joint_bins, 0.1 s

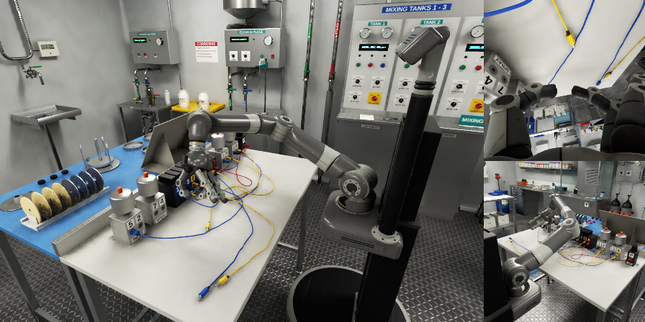R joints 16 67 97 75 -78 96 -137, 581 394 134, -13 46 -88, -98 10 19, 24, tips 0 -25 157, 30 121 160, 0 23 160, -30 125 157. Torso joints 599. Base. Camera 48 1048 668, 41 -81 -42, -90 -45 -2

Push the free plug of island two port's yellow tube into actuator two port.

129 128 127 132 126 131 113 40 128 128 128 128 128 128 128 128 128 128 128 128 128 128 128 128
